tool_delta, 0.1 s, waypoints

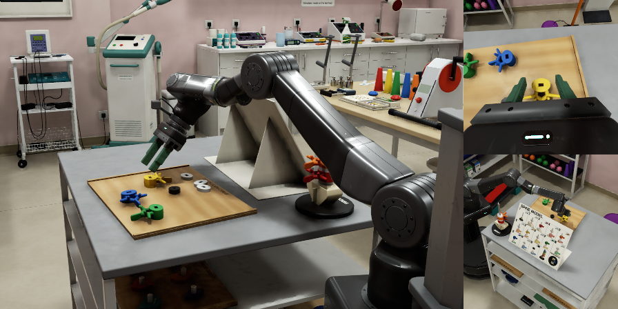R -228 456 1428, -58 77 -28, -44 0 90, 60. Base. Camera 528, 0 29 96, 100 0 0

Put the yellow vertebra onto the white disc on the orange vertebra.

R486499518501500499500 B500500500
